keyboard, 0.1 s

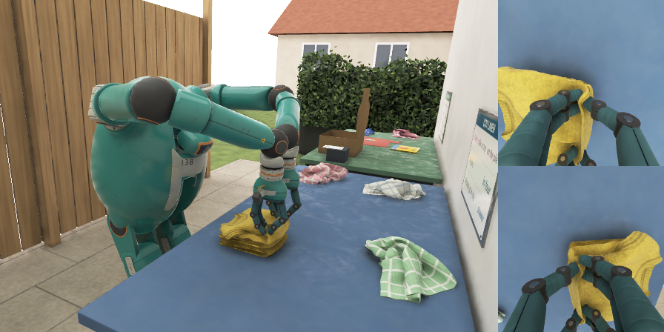R 66 391 829, -1 100 8, -89 -4 45, 0, tips 0 -11 145, 12 5 146, -12 6 146. L 116 394 925, 2 100 1, 89 -2 -45, 0, tips 0 11 145, 12 -5 146, -12 -6 145. Base. Camera 1290, 1 26 97, 100 -4 0

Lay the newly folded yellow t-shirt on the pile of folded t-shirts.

R> d2 f1 z35 thumb 0 -3 0 index 0 5 0 middle 0 6 0 L> d2 f1 s1 z35 thumb 0 3 0 index 0 -5 0 middle 0 -5 0
